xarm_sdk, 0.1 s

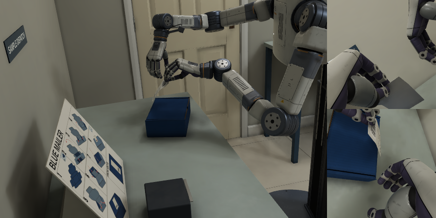R 591 -171 981, -13 -20 -97, 52 82 -24, 46, tips 15 17 125, 21 78 125, 4 77 126, -12 78 122, -27 80 109. L 566 -23 999, 81 -10 -58, -57 7 -82, 0, tips 15 -40 124, 21 -51 125, 4 -51 125, -13 -47 122, -27 -49 110. Base. Camera 514 1348 1440, 6 -92 -39, -100 -2 -9
right.set_servo_cartesian([591.2, -170.6, 981.0, -166.1, -0.2, 147.8])
right.set_gripper_position(409)
right.move_thumb(15.5, 16.7, 124.9)
right.move_index(20.9, 78.2, 124.9)
right.move_middle(4.1, 77.5, 125.5)
right.move_ring(-12.2, 77.9, 121.6)
right.move_little(-27.4, 80.0, 109.3)
left.set_servo_cartesian([565.7, -23.0, 999.4, -125.1, 0.0, -96.9])
left.set_gripper_position(0)
left.move_thumb(15.3, -40.4, 123.9)
left.move_index(21.2, -51.2, 125.3)
left.move_middle(4.1, -50.6, 125.2)
left.move_ring(-12.8, -47.2, 121.5)
left.move_little(-27.4, -49.3, 109.6)
base.move(0.0, 0.0, 0.0)

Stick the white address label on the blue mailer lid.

right.set_servo_cartesian([591.2, -170.5, 980.8, -166.1, -0.2, 147.7])
right.set_gripper_position(405)
right.move_thumb(15.5, 16.4, 124.9)
right.move_index(20.9, 78.0, 124.9)
right.move_middle(3.9, 77.6, 125.5)
right.move_ring(-12.2, 78.1, 121.6)
right.move_little(-27.3, 80.2, 109.3)
left.set_servo_cartesian([564.5, -22.2, 990.4, -125.1, 0.0, -96.9])
left.move_thumb(16.4, -54.7, 118.6)
left.move_index(20.2, -42.4, 121.7)
left.move_middle(4.4, -45.6, 122.7)
left.move_ring(-12.8, -47.1, 121.5)
left.move_little(-27.3, -49.3, 109.6)
base.move(0.0, 0.1, 0.0)
